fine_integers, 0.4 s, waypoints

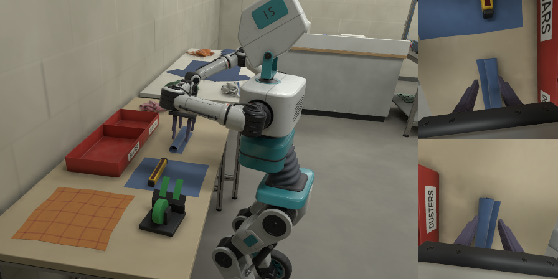R 507 -153 53, 9 2 -100, -96 -27 -9, 54. L 470 -18 53, 9 2 -100, 96 26 9, 54. Base. Camera -272 1360 770, 36 -84 -42, -91 -41 5
50702,-15291,5338,-24408,18574,-879,5427,46989,-1803,5268,18681,24513,1136,5358,0,0,0

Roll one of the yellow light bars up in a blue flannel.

52253,-14822,4563,-24923,19123,-3,5427,48661,-1319,4499,19185,24806,98,5658,-3,-8,1
